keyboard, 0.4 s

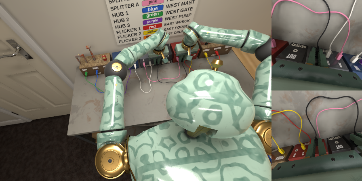R 221 609 564, -2 99 17, -99 0 -12, 11. L 72 639 580, -3 99 17, -99 -1 -12, 11. Base. Camera 692, -8 86 51, 100 9 0

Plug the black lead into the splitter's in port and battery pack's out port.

R> x11 L> a1 s1 z13
